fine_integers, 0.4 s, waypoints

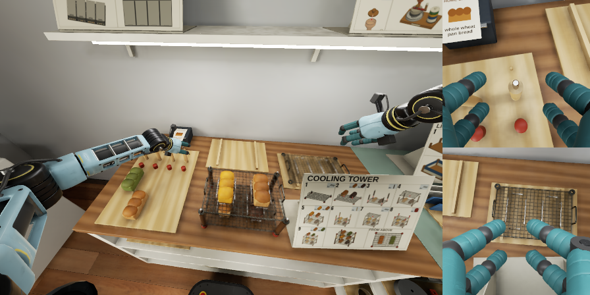R 561 -383 1190, 53 4 -85, 8 -100 0, 20, tips 18 -18 131, 19 18 131, -19 18 131, -19 -18 131. L 648 267 991, 63 -11 -77, -17 -99 0, 58, tips 19 37 131, 19 -38 131, -19 -37 131, -19 38 131. Base. Head 6 44. Camera 135 8 1513, 71 8 -70, 10 -99 0
56135,-38284,118960,-30024,-1215,-8565,1997,1840,-1809,13114,1857,1808,13106,-1857,1810,13084,-1857,-1811,13119,64829,26748,99104,28900,-2504,10514,5789,1878,3659,13089,1857,-3750,13079,-1857,-3746,13110,-1857,3750,13099,0,0,0,1049,7663

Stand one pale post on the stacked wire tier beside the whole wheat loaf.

56163,-38278,118947,-30029,-1216,-8559,2030,1838,-1774,13113,1857,1837,13115,-1857,1817,13079,-1857,-1781,13118,64836,26709,91914,28892,-2510,10523,3457,1877,2525,13043,1857,-2502,13036,-1857,-2498,13067,-1857,2501,13056,-19,-5,-2,1037,7664
